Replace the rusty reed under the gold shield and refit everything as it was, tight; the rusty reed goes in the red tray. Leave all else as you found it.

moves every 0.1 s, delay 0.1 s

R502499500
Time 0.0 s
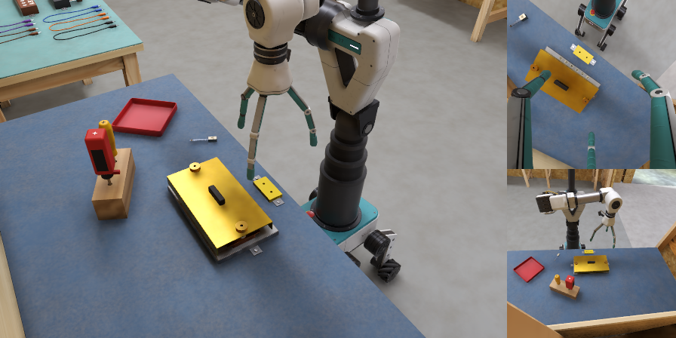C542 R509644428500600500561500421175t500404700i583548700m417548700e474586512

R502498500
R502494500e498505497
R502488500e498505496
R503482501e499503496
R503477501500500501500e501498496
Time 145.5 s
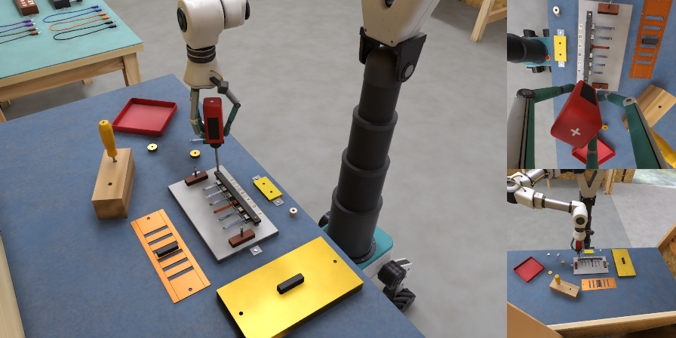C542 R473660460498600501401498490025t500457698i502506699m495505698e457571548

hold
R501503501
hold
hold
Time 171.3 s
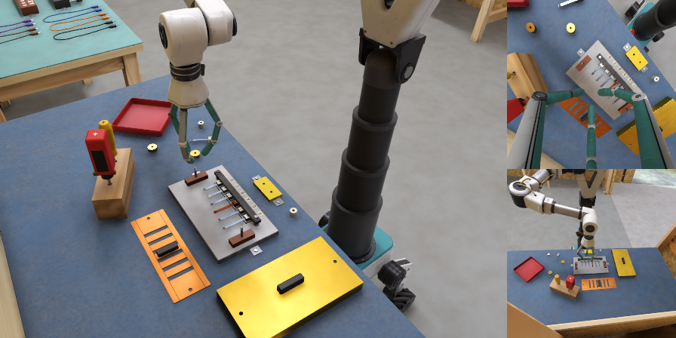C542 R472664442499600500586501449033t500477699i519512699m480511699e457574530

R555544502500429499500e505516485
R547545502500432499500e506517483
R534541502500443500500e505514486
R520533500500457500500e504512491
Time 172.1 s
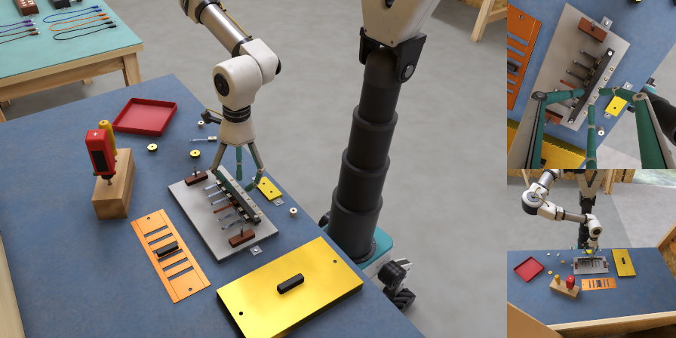C542 R492685443500600500586500551034t500477699i520512699m480512700e460581522

R501499500
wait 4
R500499500
hold
hold
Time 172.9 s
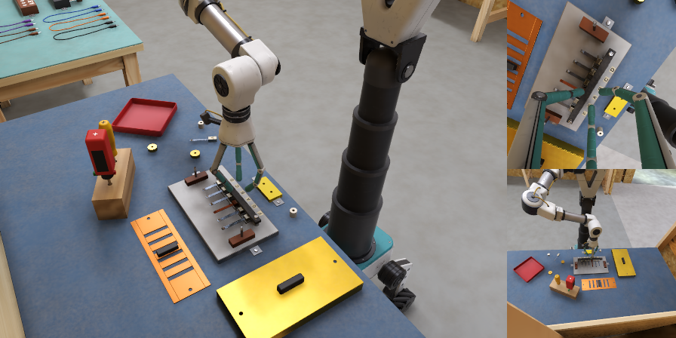C542 R492685443500600500585500552034t500477699i520512699m480512700e460581522

hold
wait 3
R501507499
R501515499
R501521499
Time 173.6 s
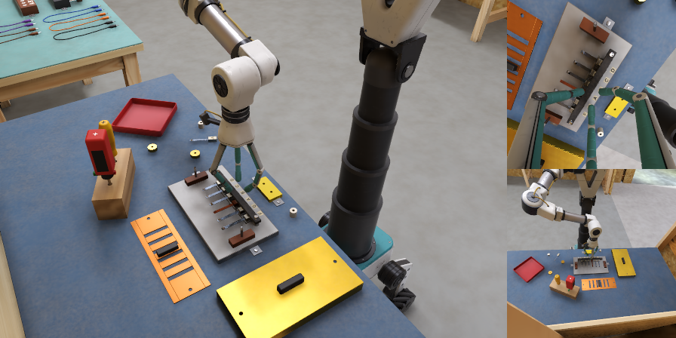C542 R492687443500600500585500552034t500477699i520512699m480512700e460582522

R501521499
R502515500
hold
R502502500
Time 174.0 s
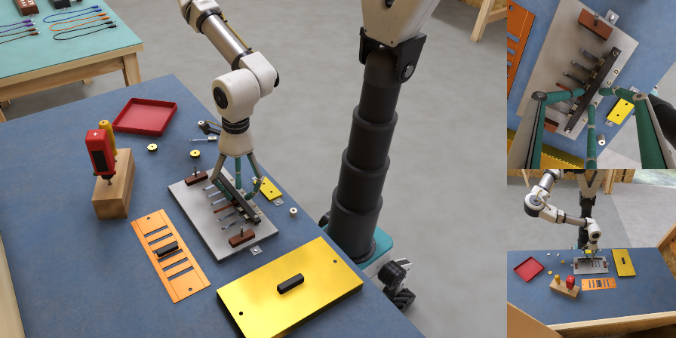C542 R492693442500600500585500552034t500477699i520512699m480512700e461585521

hold
hold
Rt500502500i498498500m503499500
Rt500504500i496497500m505497500
Rt500504500
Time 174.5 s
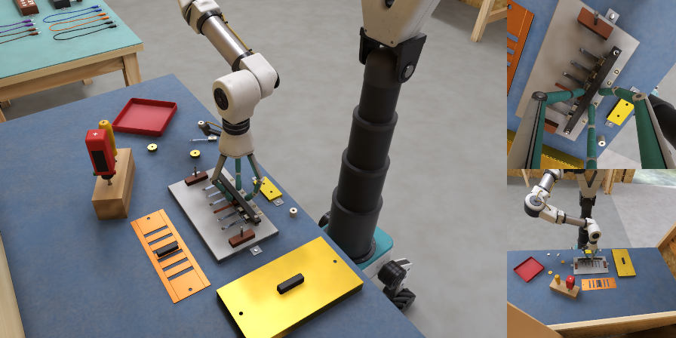C542 R492693442500600500585500552031t500478699i519511699m481511700e461585521

Rt500504500i496498500m504497500
Rt500499500i496498500m505497500
Rt500499500i496498500
Ri496497500m501500500
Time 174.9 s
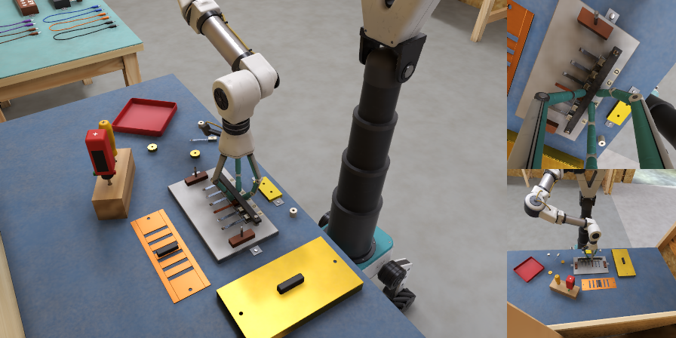C542 R492693442500600500585500552022t500480699i514508699m487508700e461585521

Ri496497500m499500500
Ri496497500
Ri495497500
Rt500504499i495497498m506497498
Rt500510497i490493495m512493495
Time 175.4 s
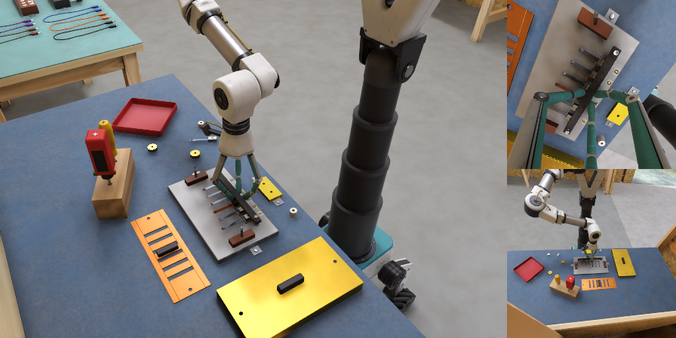C542 R492693442500600500585500552019t500479699i509506700m487507700e461585521

Rt500514495i486490492m517490493
Rt500514495i488490494m511491495
R501498500t500515496i490489495
R502493500t500514496i491488495m507491497
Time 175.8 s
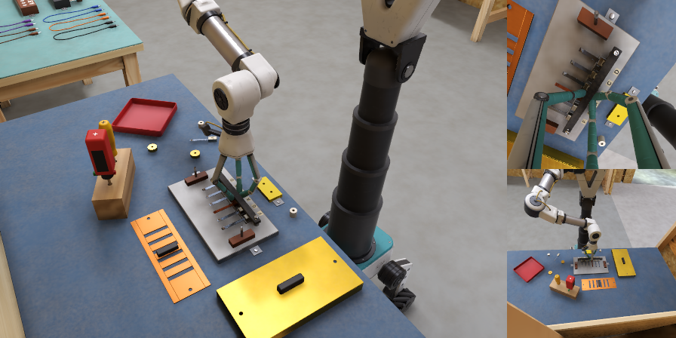C542 R492693442500600500585500552009t500481698i504505698m495505697e461585521

R501487500t500513496m507490497
R501483500
R501483500
R501486500t500514496i492487495m507490496
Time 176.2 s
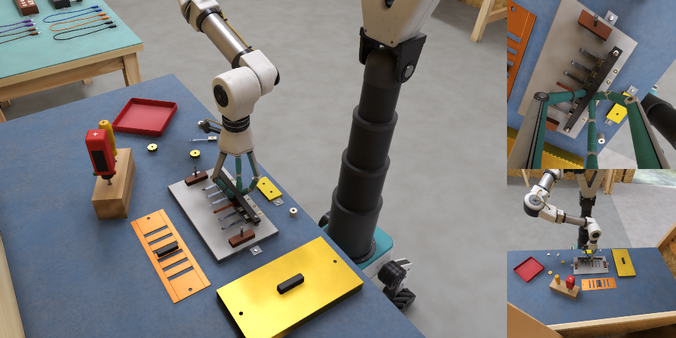C542 R492691442500600500585500552009t500481699i505505698m494505698e461584522

hold
hold
Ri493487495m506490496
hold
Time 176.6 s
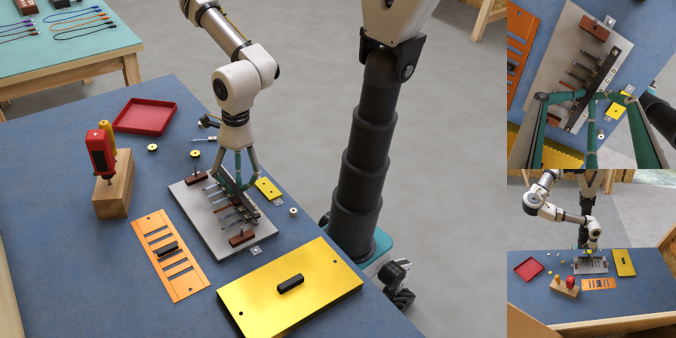C542 R492688443500600500585500552009t500480699i505504698m495504698e460582522

hold
Ri487492494m512493495
hold
hold
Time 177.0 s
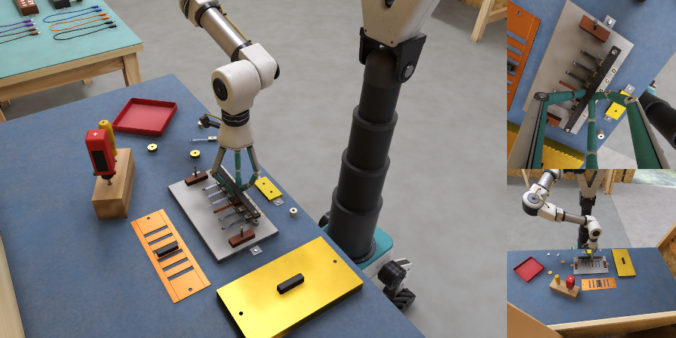C542 R492688443500600500585500552009t500481699i504505698m495505698e460582522

hold
Ri488490494m511491494
hold
hold
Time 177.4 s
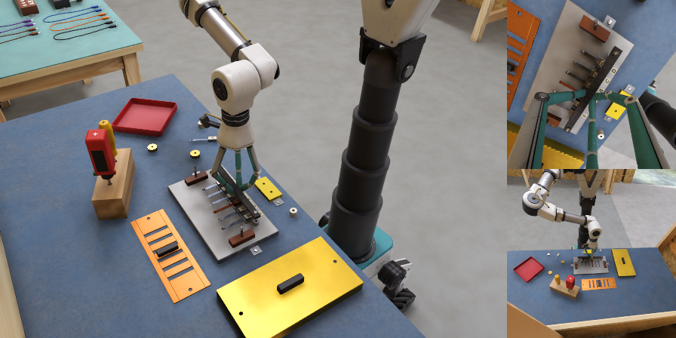C542 R491688443500600500585500552009t500481699i504505698m495505698e460582522

hold
hold
R496492505500509500500
R488485513500520500500
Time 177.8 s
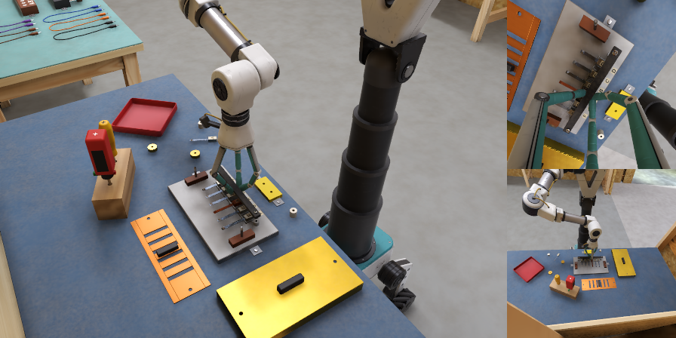C542 R491688443500600500585500552009t500481699i504505698m495505697e460582522

R473477526500536501500
R460473539500548501500
R450473550500558501500
R445476556501563501500e498486569
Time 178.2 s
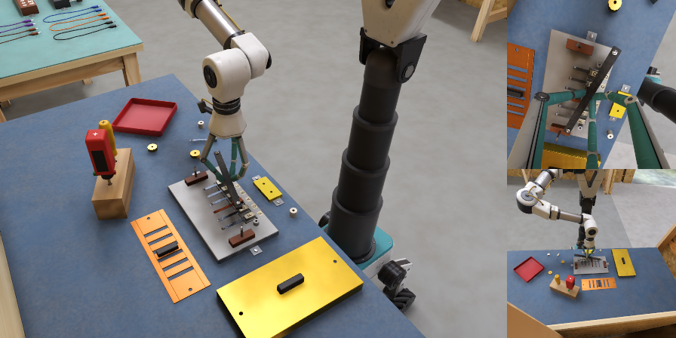C542 R485682449500600500597500523009t500481699i504505698m495505697e459580532

R442482558501565501500e502486568
R441487558501566502500e506488565
R440491558500566502500e509489561
R441494558500566502500
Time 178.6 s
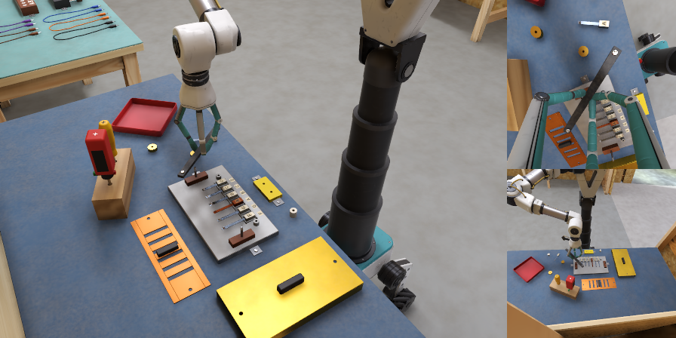C542 R466676468499600501589501454009t500481699i504505698m495505697e459576554

R445503554500565502500
R453516547500565503500
R468535532500562503500
R483549517500556503500
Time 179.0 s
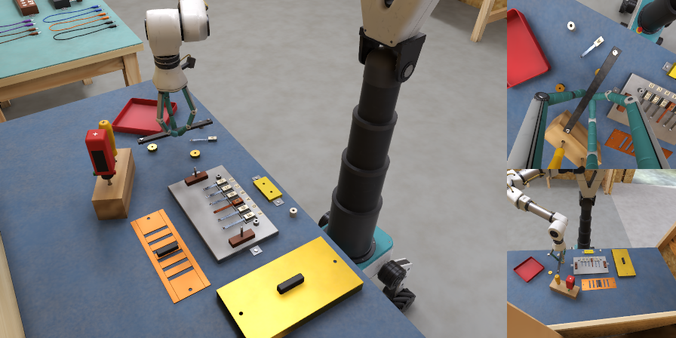C542 R448677486498600502536502407009t500481699i504505698m495505697e463575570

R495548506500542502500
R501538501500528502500e501517491
R502525500500515501500
R502516500
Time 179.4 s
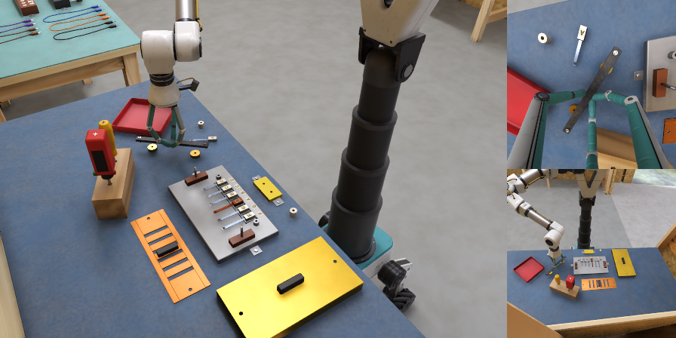C542 R444692490498600503484503401009t500481699i504505698m495505697e464582570

R502509500
R502504500
hold
hold
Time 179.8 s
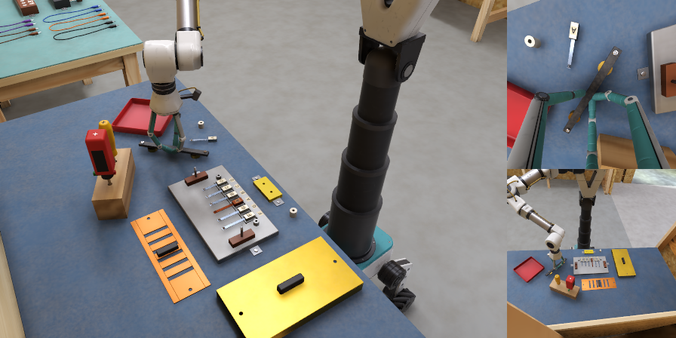C542 R444697490497600503478503403009t500481699i504505698m495505697e464583568

hold
hold
hold
R501498500
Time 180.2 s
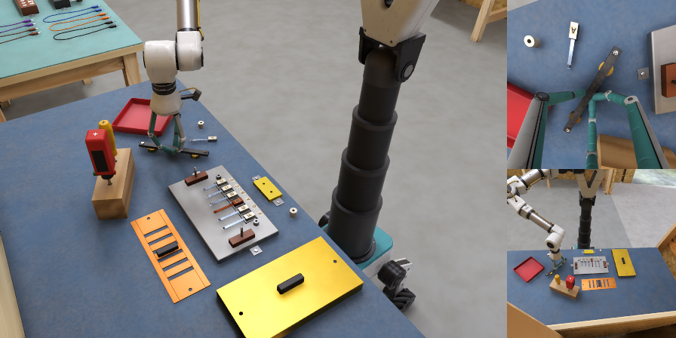C542 R444697490497600503478503402009t500481699i504505698m495505697e464583568

hold
hold
Rt500513496i489491494m510492495
Rt500506498i494496498m505496498
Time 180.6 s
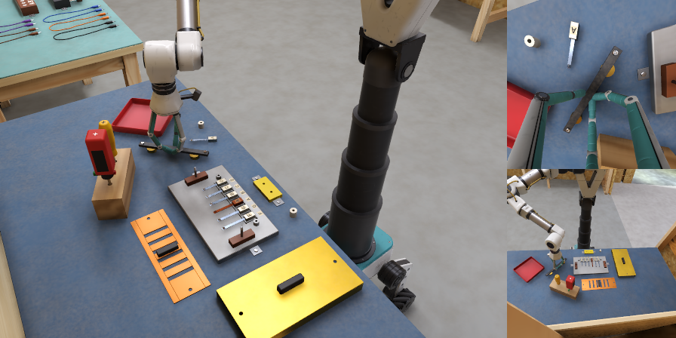C542 R444697490497600503478503402009t500481699i504505698m495505697e464583568

Rt500499500i500500501m500500501
R501497500i501500500m499500500
R501496500t500499500i501500499m499501499
R501494500t500499500i502501499m498501499
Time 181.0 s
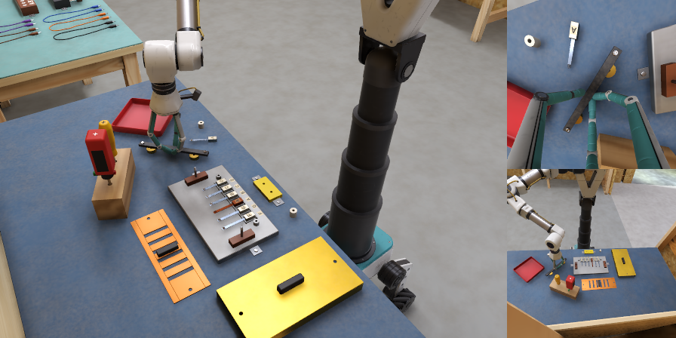C542 R444697490497600503478503402012t500479699i505506699m494506698e464583568

R502491500t500497500i503501500m497501500
R502485500t500494500i511505501m489505501
R502479500500496500500t500496500i512505501m489505501
R503471498500483500500t500499500m492503501
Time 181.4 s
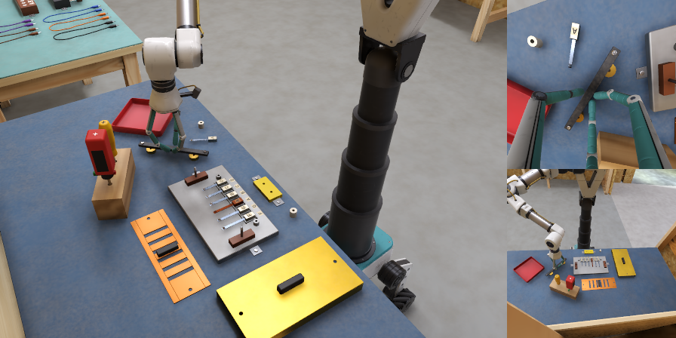C542 R443694490497600503478502402022t500475699i511508698m489508698e464582569

R506467495500468499500t500502500m496501501
R516469485501452499500t500503500i502500500
R526476475501442498500e493489486
R536482465502436498500e491493476
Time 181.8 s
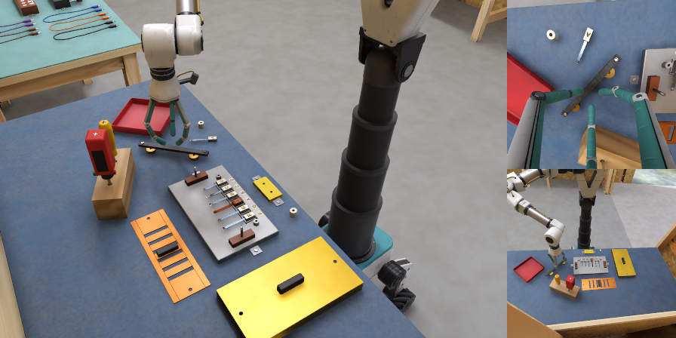C542 R445685489497600502506502400034t500475699i519512699m481511699e464578571

R539486461502434498500e490494470
R541488459501433498500e491497467
R542490459501433498500e491495463
R542492459501433498500
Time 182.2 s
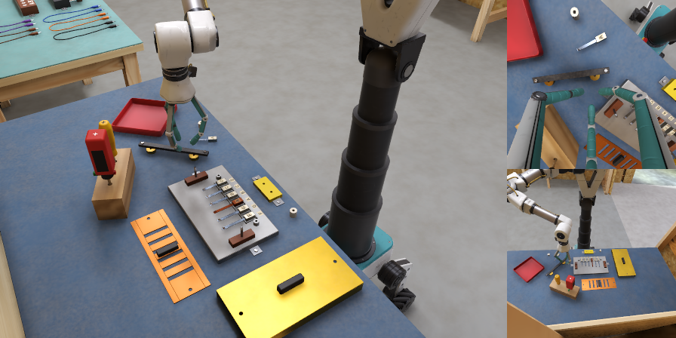C542 R456681477498600502570503429034t500476699i520511699m480511699e461577562

R543495459501433499500
R542497459500433499500
R543499459500433499500
R542501459500433498500
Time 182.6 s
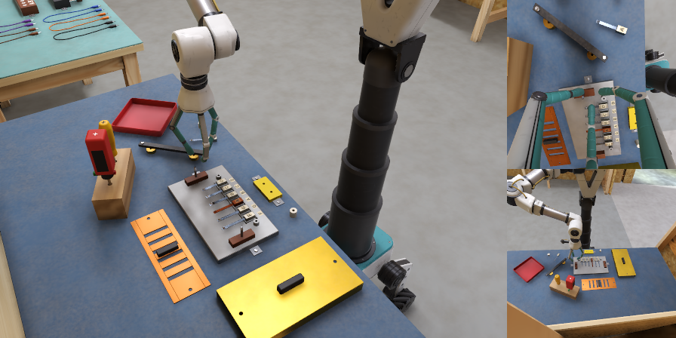C542 R469679464498600502600502495034t500476699i520511699m480511699e458576548

R542502458500433499500e500496450
R542503458500433499500
R541505459500433499500
R537510465500434499500
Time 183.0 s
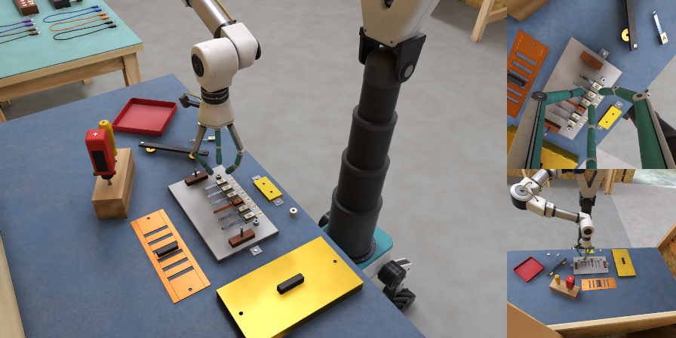C542 R482680450499600501577500564034t500476699i520511699m480511699e458575531

R529516472500438499500
R519520482499448499500
R511520490499461499500
R505514497499476500500
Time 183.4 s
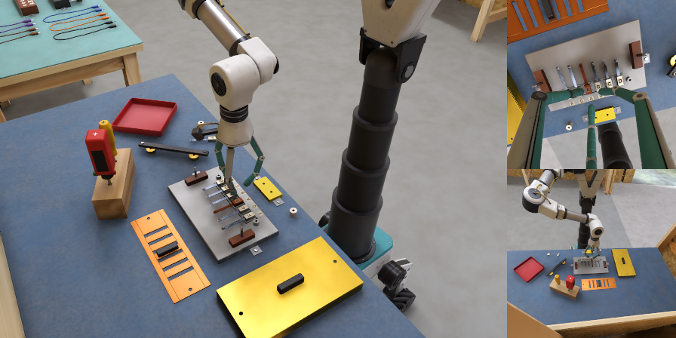C542 R491684439500600501518499598034t500476699i520511699m480511699e460576517

hold
hold
hold
hold
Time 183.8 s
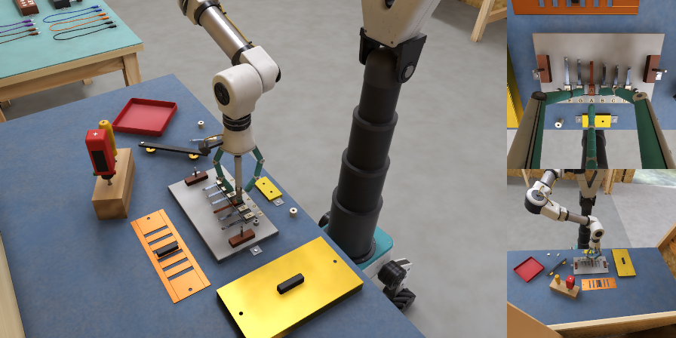C542 R492688439500600500497500600034t500476699i520511699m480511699e460577516

Rt500502500i498499500m502499500
Rt500505500i497498500m504498500
Ri497498500m504498500
Rt500505500i497498500m504498500
Rt500504500i497498500m504498500
